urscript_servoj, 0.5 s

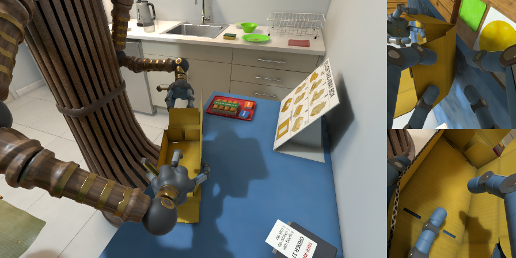R joints 66 64 -117 71 136 -77 -28, 541 -284 828, -27 85 -46, 95 30 -1, 150, tips 0 -85 180, 45 0 179, 27 84 172, -24 0 180. L joints 5 -29 -5 125 55 -74 -28, 410 -3 854, 33 -80 -49, -79 5 -61, 64, tips 0 41 179, 42 1 179, 0 -42 179, -42 0 179. Torso joints 423. Base. Camera 802 -721 1408, -33 71 -62, 92 39 -3
servoj([1.1469, 1.1146, -2.0343, 1.2348, 2.3813, -1.3427, -0.4919]) # right
rq_move(60) # right
set_thumb([0.000, -0.085, 0.180]) # right
set_index([0.045, 0.000, 0.179]) # right
set_middle([0.027, 0.084, 0.172]) # right
set_ring([-0.024, 0.000, 0.180]) # right
servoj([0.0879, -0.5092, -0.0894, 2.1855, 0.9549, -1.3001, -0.4961]) # left
rq_move(172) # left
set_thumb([0.000, 0.041, 0.179]) # left
set_index([0.042, 0.001, 0.179]) # left
set_middle([0.000, -0.042, 0.179]) # left
set_ring([-0.042, 0.000, 0.179]) # left
set_torso([0.423])
set_base([0.000, 0.000, 0.0000])

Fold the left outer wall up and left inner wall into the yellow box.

servoj([1.1463, 1.1103, -2.0336, 1.2306, 2.3840, -1.3481, -0.4976]) # right
rq_move(80) # right
set_thumb([0.000, -0.082, 0.180]) # right
set_index([0.046, 0.000, 0.179]) # right
set_middle([0.027, 0.079, 0.172]) # right
set_ring([-0.025, 0.001, 0.180]) # right
servoj([0.0517, -0.3915, -0.2544, 2.1542, 0.7843, -1.2237, -0.3022]) # left
rq_move(171) # left
set_thumb([0.000, 0.042, 0.179]) # left
set_index([0.042, -0.001, 0.179]) # left
set_base([0.000, 0.000, 0.0004])
